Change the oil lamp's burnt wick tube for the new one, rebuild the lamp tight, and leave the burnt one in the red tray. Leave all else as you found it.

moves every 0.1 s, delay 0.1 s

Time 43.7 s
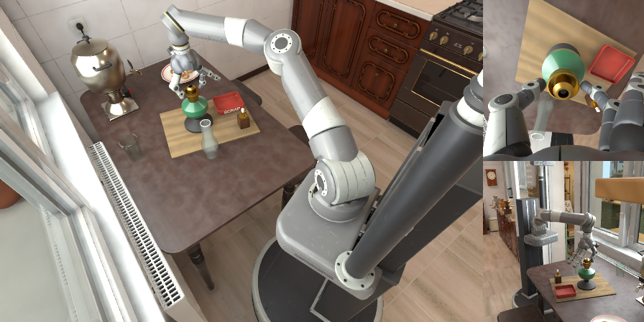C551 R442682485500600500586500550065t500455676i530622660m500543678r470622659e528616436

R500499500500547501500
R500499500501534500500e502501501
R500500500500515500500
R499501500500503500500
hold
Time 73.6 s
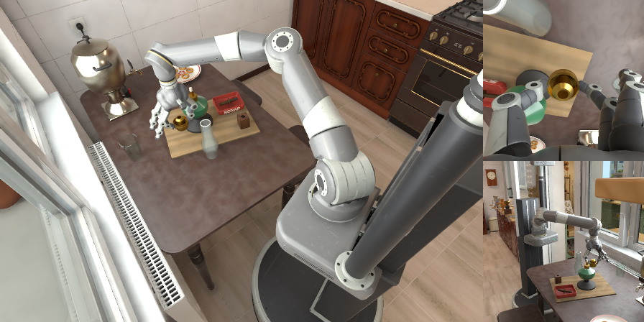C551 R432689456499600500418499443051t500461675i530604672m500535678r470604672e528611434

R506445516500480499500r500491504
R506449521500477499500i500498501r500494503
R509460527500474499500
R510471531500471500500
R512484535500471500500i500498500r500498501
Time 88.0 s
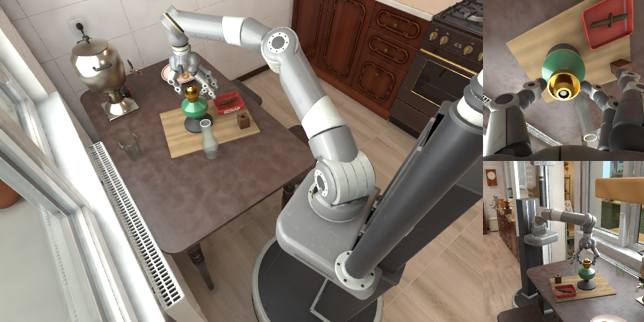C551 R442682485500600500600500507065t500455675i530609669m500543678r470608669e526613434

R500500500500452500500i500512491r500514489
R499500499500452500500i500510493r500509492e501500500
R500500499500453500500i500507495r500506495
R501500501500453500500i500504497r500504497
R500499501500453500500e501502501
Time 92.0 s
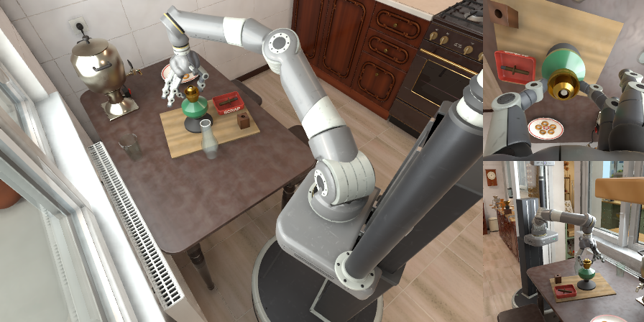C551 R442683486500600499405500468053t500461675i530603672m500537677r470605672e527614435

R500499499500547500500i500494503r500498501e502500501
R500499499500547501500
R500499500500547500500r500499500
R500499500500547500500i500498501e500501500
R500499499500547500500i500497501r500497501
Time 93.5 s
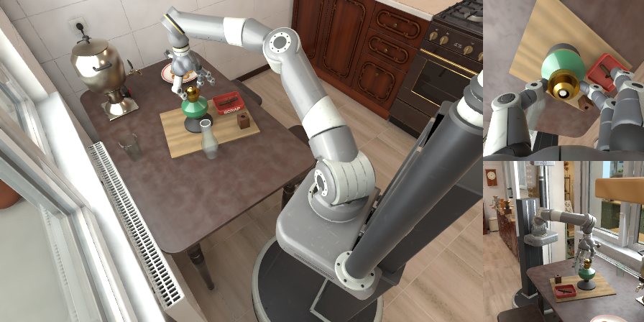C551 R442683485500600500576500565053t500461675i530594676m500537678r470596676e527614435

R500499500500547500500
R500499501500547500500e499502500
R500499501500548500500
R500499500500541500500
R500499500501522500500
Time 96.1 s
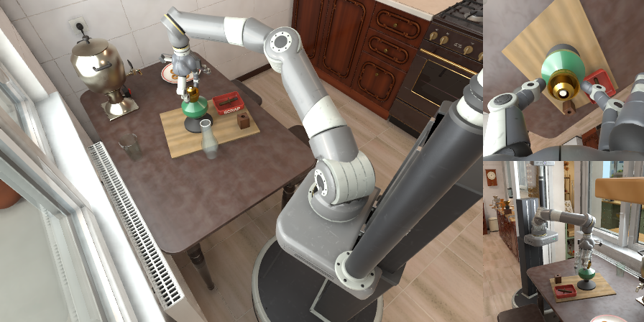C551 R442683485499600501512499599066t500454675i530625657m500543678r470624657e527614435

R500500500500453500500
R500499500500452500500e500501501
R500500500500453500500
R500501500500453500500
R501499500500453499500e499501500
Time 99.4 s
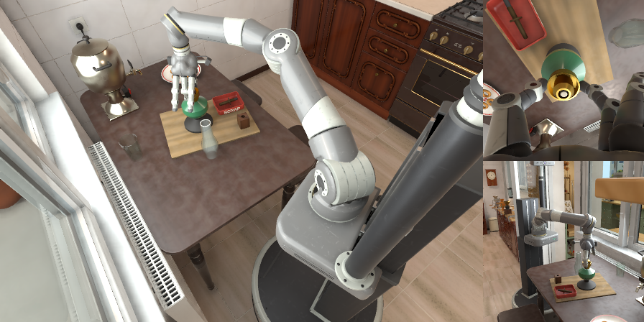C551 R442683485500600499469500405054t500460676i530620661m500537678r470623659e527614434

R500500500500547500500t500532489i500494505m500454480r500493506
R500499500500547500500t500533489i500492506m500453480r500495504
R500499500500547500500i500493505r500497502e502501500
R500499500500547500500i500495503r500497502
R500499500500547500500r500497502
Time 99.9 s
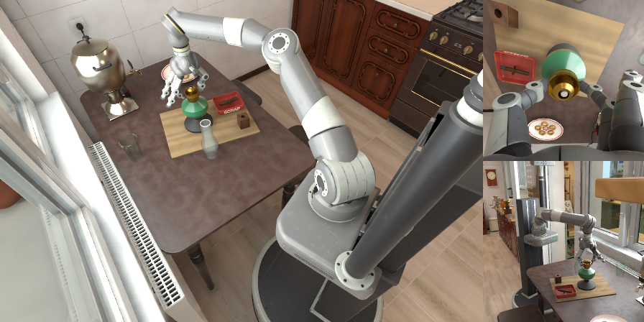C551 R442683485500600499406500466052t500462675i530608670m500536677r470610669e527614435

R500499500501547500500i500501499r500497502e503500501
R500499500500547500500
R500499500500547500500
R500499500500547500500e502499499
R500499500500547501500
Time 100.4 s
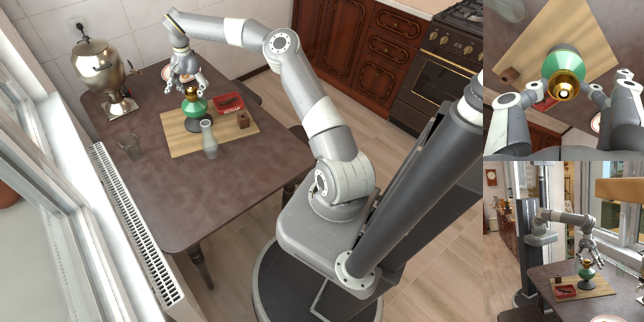C551 R442684485500600500416500555052t500462675i530603673m500536677r470607671e527614435

R500499500500547500500e501501500
R500499500500547500500
R500499500500547500500
R500499500500547500500e500500500
R500499500500547500500
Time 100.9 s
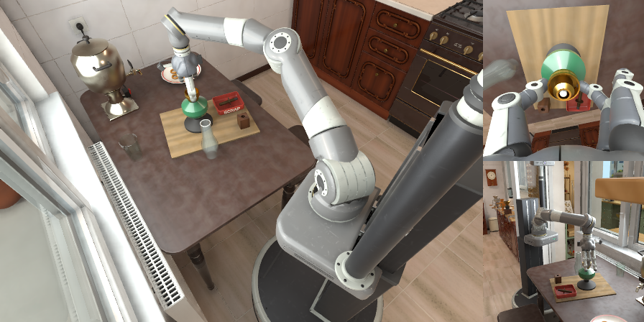C551 R442684485500600500493500600052t500462675i530603674m500536677r470607671e527614435

R501499500500547500500
R500499500500547500500e501501499
R500499500500547501500
R501499500500547500500
R500499500500547500500e500500500
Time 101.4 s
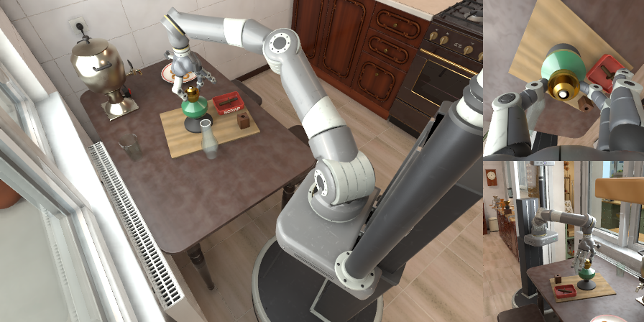C551 R442684485500600500575500566052t500462675i530603674m500536677r470607671e527614434

R500499500500546500500
R501499500500543500500
R500499500501538500500e501500500
R501499500500529500500
R501499500500522500500
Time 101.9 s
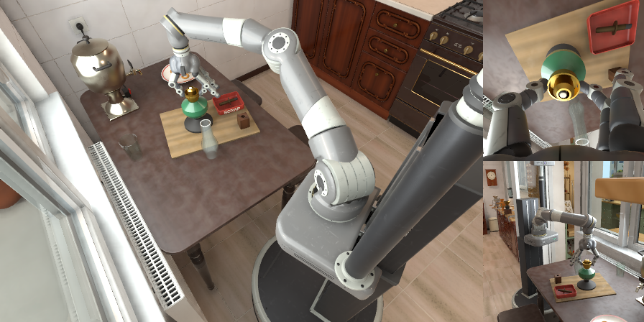C551 R442684485500600500600500491052t500462675i530603674m500536677r470607671e527614435

R500499500500513500500
hold
hold
hold
hold
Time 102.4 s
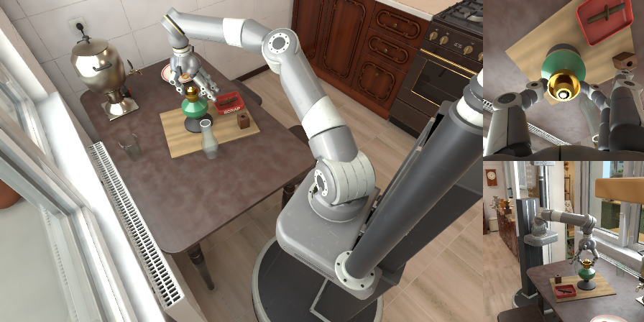C551 R442684485501600500598499478052t500462675i530603674m500537677r470607671e526614434

R500498499
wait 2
R500498499500503500500t500520495i500503498m500470491
Rt500503499i500501500m500494499
R500498500500503500500t500499500m500501500
Rt500498500m500502500
R500499500500503500500t500497500m500502500
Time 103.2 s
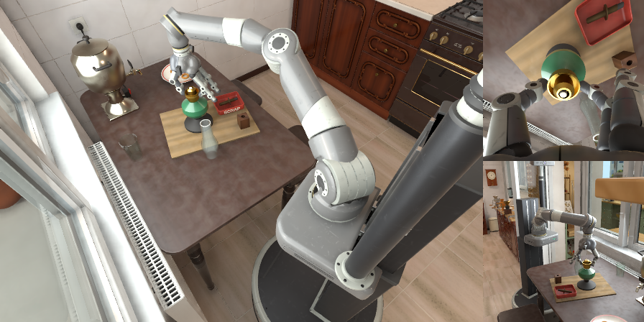C551 R442683485501600500597499476057t500459676i530603673m500539678r470607671e526614434

R501498500t500495500i500504498m500505500r500503498
R501493500t500494500i500512492m500505500r500510493
R500486499t500496500r500513490
R501474496501499501500i500514489r500512490
R503467493502497501500r500508493e510483494
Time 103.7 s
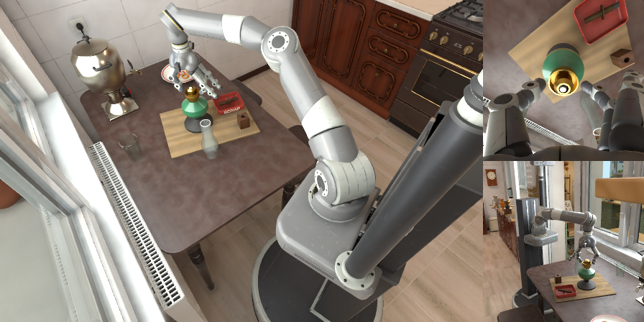C551 R442677485500600501597500475068t500454675i530615665m500544678r470617664e527610433

R508476485503492502500i500509492r500508493
R511493477505487503500i500508493r500506494
R513500473506485503500i500505496r500505496
R513500471506484503500i500505496r500505496
R514501468507482504500e543486498
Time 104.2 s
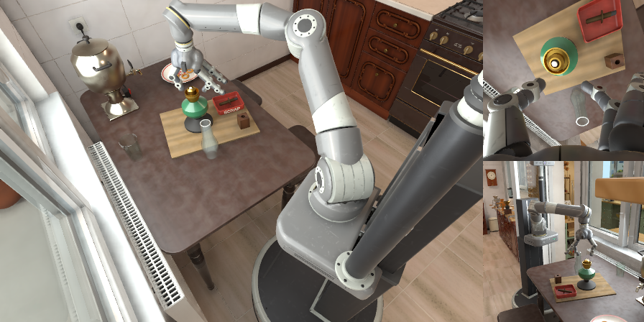C551 R448671473494599510600507499068t500454675i530623658m500545678r470622659e545599431

R516502465509479504500r500502498e546488497
R518501463510477504500i500502498e545487493
R519501459511475504500e546487489
R520501457513473504500e546489487
R520500458513473503500e543491486
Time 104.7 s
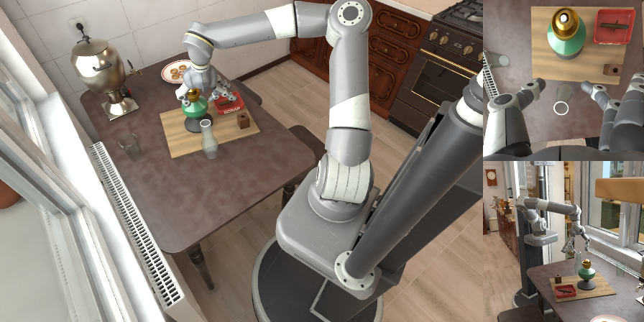C551 R457671452477594526589509545068t500454675i530623659m500545678r470624657e571592427

R519500460513475502500e539494487
R515500467511480502500
R511500475508485502500
R507501485505490501500
R503500493502495500500
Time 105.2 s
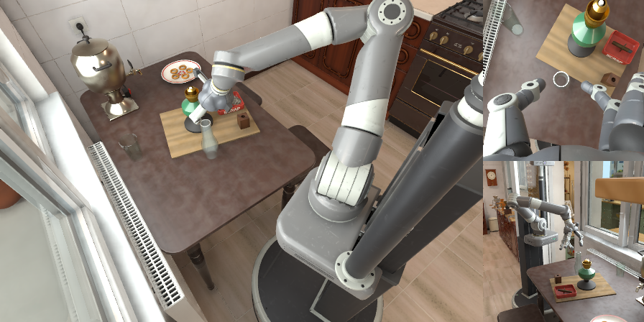C551 R465671436463586534567500574068t500454675i530623659m500545678r470624657e586589421

R501500498
hold
hold
R500500499500500500500
hold
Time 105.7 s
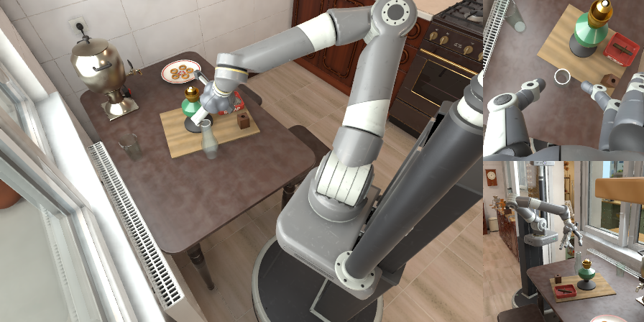C551 R465671435462586533566500575068t500454675i530623659m500545678r470624657e587589420

hold
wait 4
R500501501
hold
R500500500
hold
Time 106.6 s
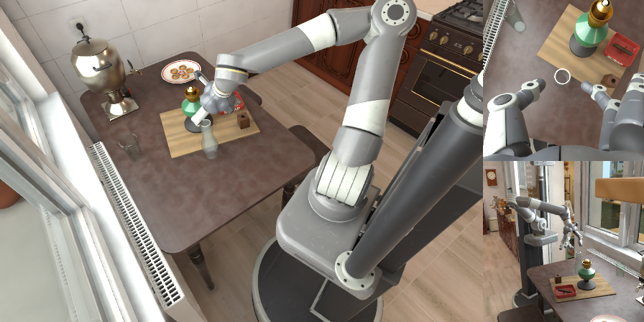C551 R465671435462586533566500575068t500454675i530623659m500545678r470624657e587589421

R500501500t500505500i500502498m500495500
R499505501
R497511502m500495500
R495518503t500505500m500495500
R494523505t500505500m500495500
R494525505m500495500
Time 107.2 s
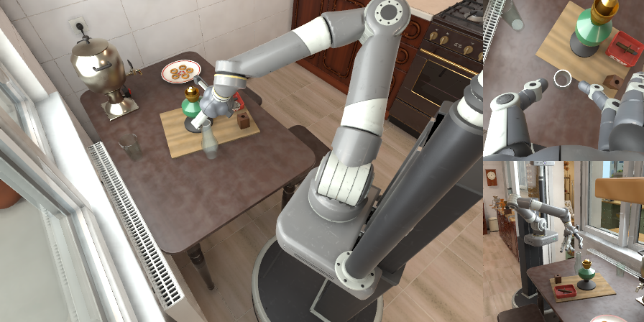C551 R463679436463587533566500575054t500460676i530622659m500537678r470624657e583591423

R495524504t500504500m500495500
R496519503t500505500m500495500
R497514503m500495500
R498508502t500505500m500495500
R499503500t500504500m500495500
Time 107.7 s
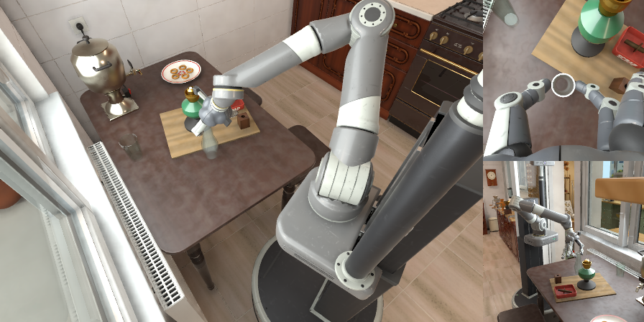C551 R461689438462587533566500575041t500466676i530622659m500530678r470624657e579594427

Rt500504500m500495500
Rt500504500m500499500
R500500501500499500500t500506499i500502498m500490497r500499501
R500498501t500514496i500498501m500477492r500494505
R500493500t500522492i500495504m500465485r500493506
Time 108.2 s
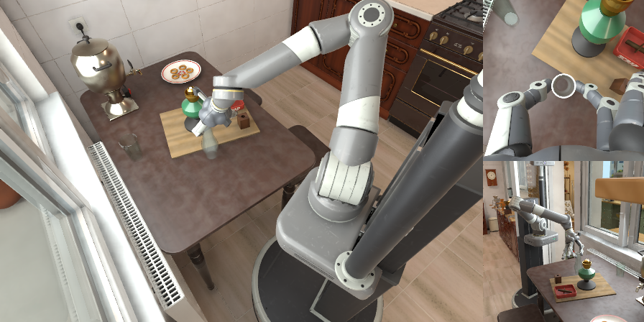C551 R461688438462586533565500576035t500469676i530620661m500527678r470623659e579594427

R500484500t500523492i500493506m500466485r500492506
R500471501t500524491i500494504m500465484r500492506e508494493
R499460503i500496503r500492506
R497452509500501500500i500496503r500492505
R494447513500502500500i500495503r500492505
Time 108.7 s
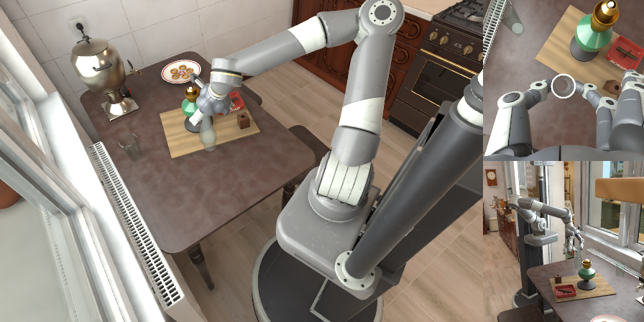C551 R460671440462586533566500575033t500470675i530611669m500526678r470610668e583590422

R493445515500502500500i500498502r500492505e498489490
R493446517500502500500i500499500r500492505e496490492
R493447519500502500500i500497502r500493504e492488491
R491449523500502500500i500495503e487488492
R487455530500503500500e480491496
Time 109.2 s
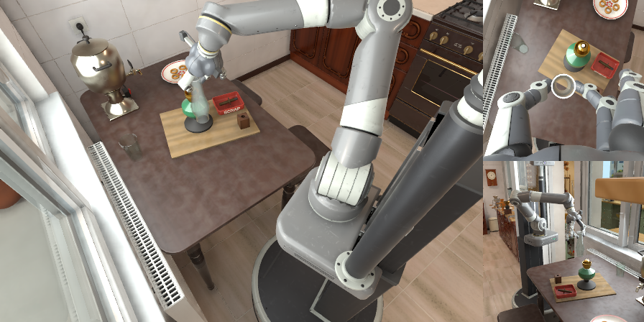C551 R456641451464586534569500573033t500470675i530605672m500526678r470599675e580583417

R484463538500504500500e474494501
R482476545500504500500e470500506
R482488548501504500500i500498501r500498500e469505510
R483498545501504500500e472509512
R486504537r500498501e477511512
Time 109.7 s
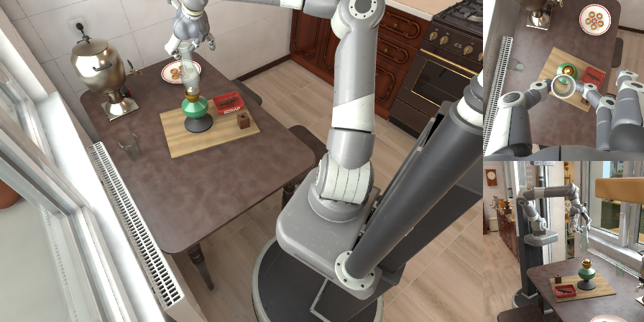C551 R447630475467587536574500568033t500470675i530601674m500526678r470597675e563584421

R490506529502502501500
R493506520502502501500
R496504510
R498502504
R500500502
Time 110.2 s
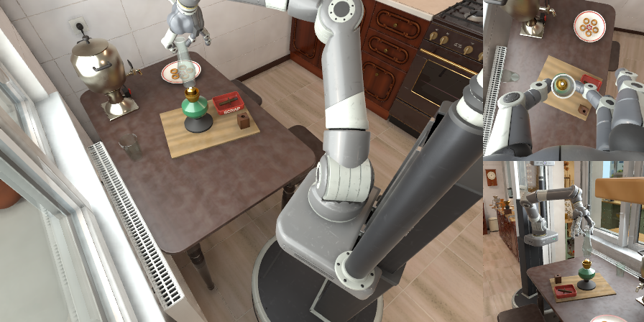C551 R443632484467587538575500566033t500470675i530601674m500526678r470596676e557588424

R500500501
hold
hold
hold
R500505500
R500510500
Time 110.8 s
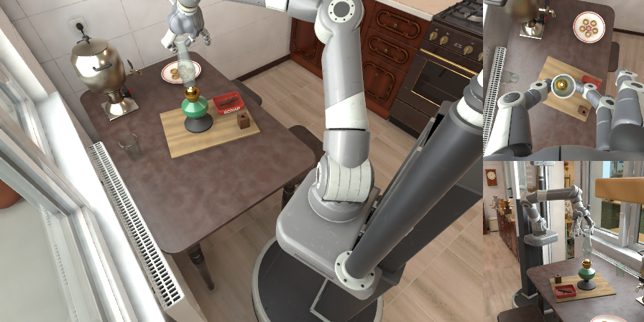C551 R443632484467586538575500566033t500470675i530601674m500526678r470596676e558588424

R500514501
R500515501500501500500
R500515500
R500514500e502507506
R500512500
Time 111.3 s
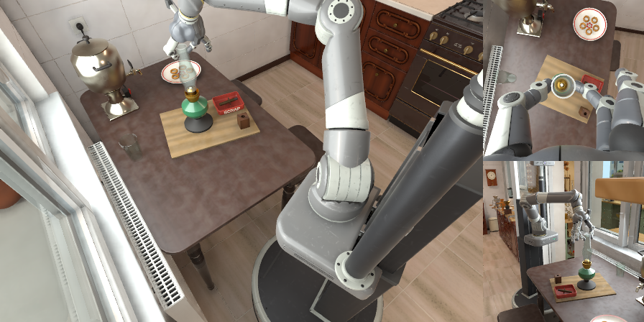C551 R443640485467586538576500565033t500470675i530601674m500526678r470596676e558590427

R501511500
R500509499
R500508500
R500508500
R500508500
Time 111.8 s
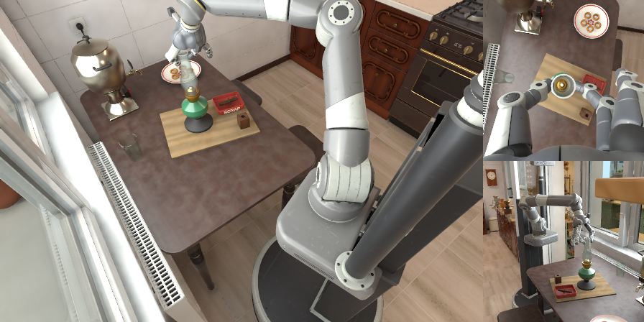C551 R443646485467586538576500565033t500470675i530601674m500526677r470596676e559592428

R500508500
R500509501
R500509501499499499500
hold
R500505500
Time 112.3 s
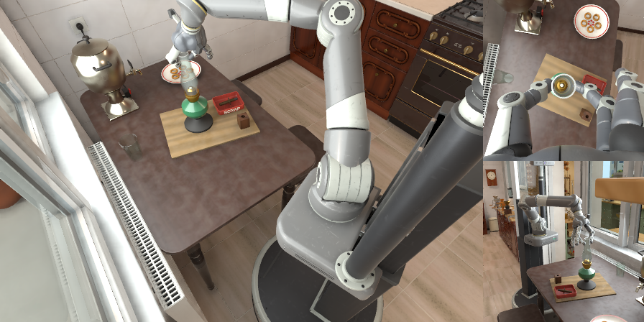C551 R443646485467586539575499566033t500470675i530601674m500526677r470596676e560592428

R500501500
R500498500
R500496500
R500496500
hold
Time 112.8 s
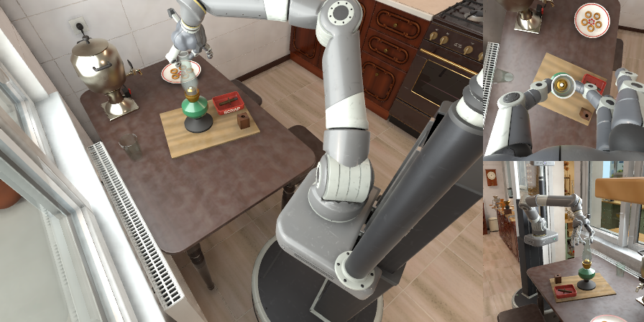C551 R443646485467587538575500566033t500470675i530601674m500526677r470596676e559592428

hold
R500498499t500512497m500481494
R500499499t500501500m500499500
R500500500t500499500m500501500
R500500500500499500500t500498500m500502500
Rt500496499m500503499
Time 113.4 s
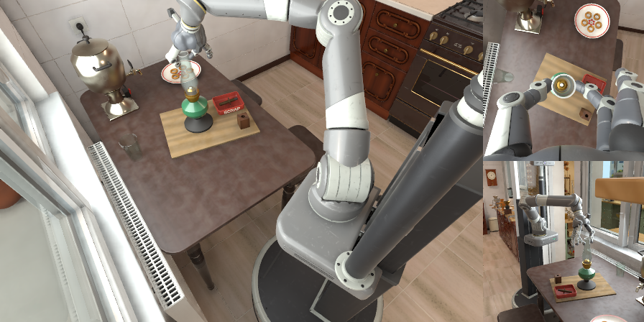C551 R443646485467586538575499567038t500468676i530601674m500529678r470596676e559592428

R501500500500499500500t500492500i500507496m500508500r500508496
R502496498t500483500i500514491m500517500r500517490
R504489496t500477500i500518488m500523500r500517490e503497498
R507478491t500473500i500515489m500526500r500516489e506492494
R512470486t500474500i500510492m500526500r500513490e511486488
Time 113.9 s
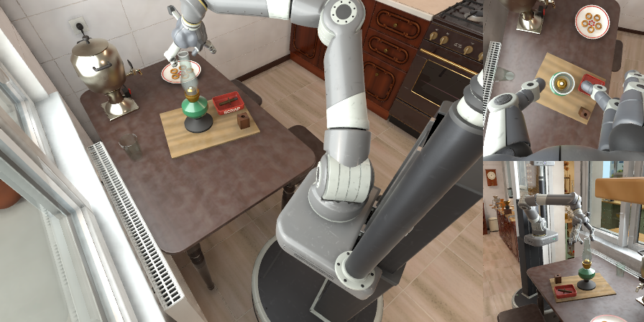C551 R445640483467586538574500567085t500445676i530619662m500553678r470614666e561590426

R520469478i500505495r500510492e518482483
R525471473i500503497e525482480
R526477472i500503497e526484481
R524483474e524488483
R519488479
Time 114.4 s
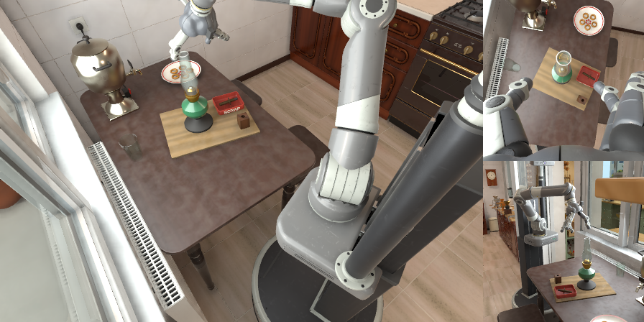C551 R457626469466586538574499567119t500428676i530621660m500570678r470624657e575581416

R513492485i500505496
R507495491r500500499
R504498496i500502498
Rr500501499
hold
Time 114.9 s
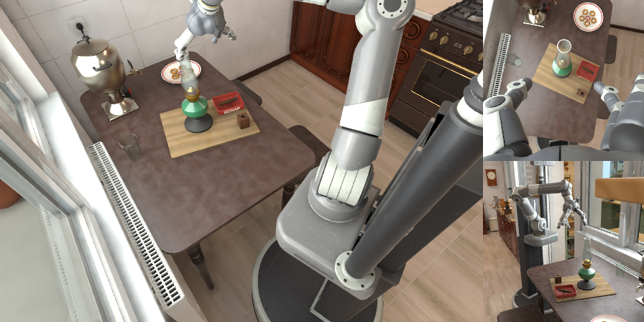C551 R461623465467586538574499567120t500428676i530625657m500570678r470624657e579579413

hold
hold
hold
hold
hold
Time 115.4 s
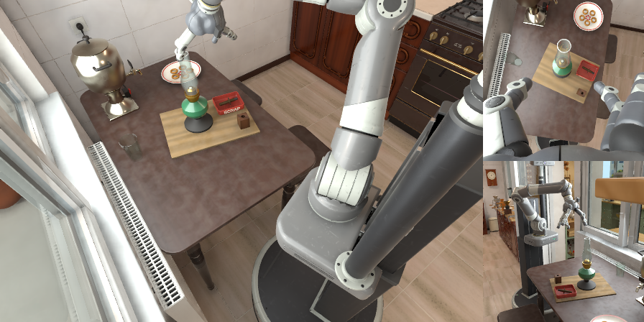C551 R461623465467586538574499567120t500428676i530624657m500570678r470625657e579579413

hold
hold
hold
